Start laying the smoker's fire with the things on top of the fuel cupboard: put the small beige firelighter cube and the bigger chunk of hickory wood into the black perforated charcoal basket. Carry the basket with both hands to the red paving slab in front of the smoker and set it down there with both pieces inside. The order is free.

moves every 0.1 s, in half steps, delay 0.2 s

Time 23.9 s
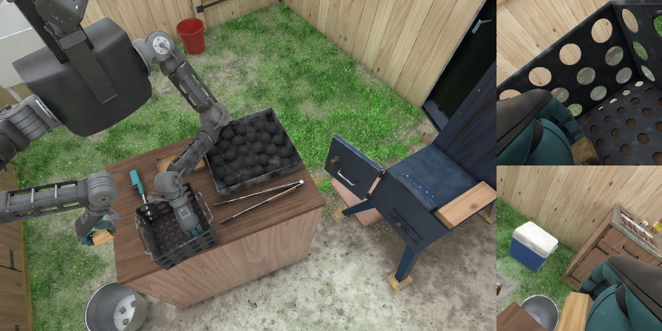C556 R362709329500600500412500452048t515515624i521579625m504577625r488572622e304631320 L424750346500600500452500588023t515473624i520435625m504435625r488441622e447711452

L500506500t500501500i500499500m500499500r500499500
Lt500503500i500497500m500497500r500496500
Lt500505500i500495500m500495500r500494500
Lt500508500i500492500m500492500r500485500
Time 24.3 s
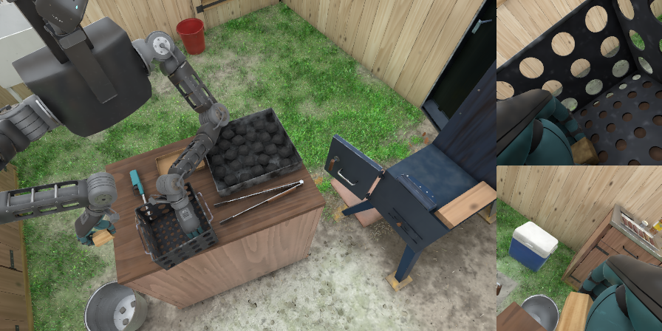C556 R362709329500600500412500452048t515515624i521579625m504577625r488572622e304631320 L424752346500600500452500588026t515474624i521434626m504433626r488441622e447711452

Lt500508500m500494500
Lt500506500i500497500m500497500
Lt500504500
Lt500501500
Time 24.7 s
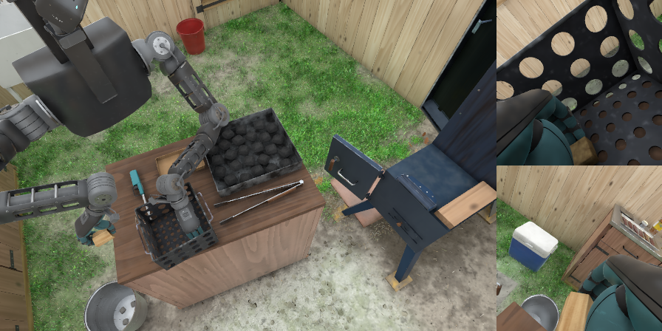C556 R362709329500600500412500452048t515515624i521579625m504577625r488572622e304631320 L424752346500600500452500588041t515481624i521426626m504426626r488427622e447711452

Lt500498500
Lt500497500
Lt500497500i501500499
Lt500497500
hold
L500498500
L500482500i499500501
L500458500
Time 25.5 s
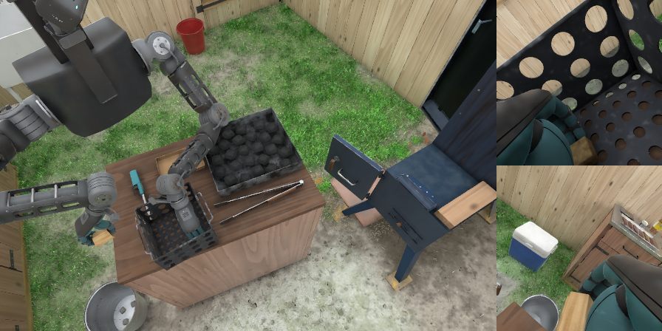C556 R362709329500600500412500452048t515515624i521579625m504577625r488572622e304631320 L424752346500600500452500588039t515480624i522426625m504426626r488425622e447711452

L502422499t500501500
L502392499e519474476
L499372498e521466465
L504368501501498502500t500506500i500494500m500495500r500495500e518464462
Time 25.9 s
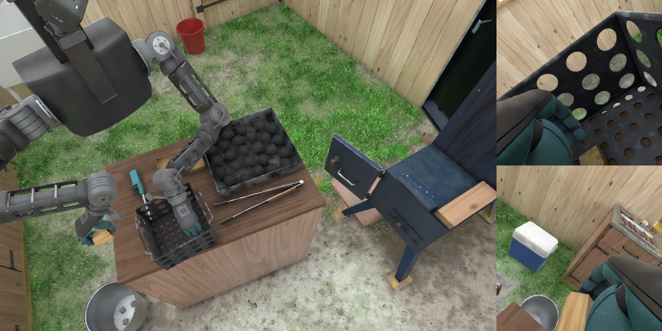C556 R362709329500600500412500452048t515515624i521579625m504577625r488572622e304631320 L424741346500600500452501588039t515480624i521426626m504426626r488425622e448710451

L517386513500482511500t500510500i500490500m500490500r500490500e523464470
L532410524498464518500e529466487
L547444534499452522500t500506500e518486504
R503500503 L550472537498446524500e504506516
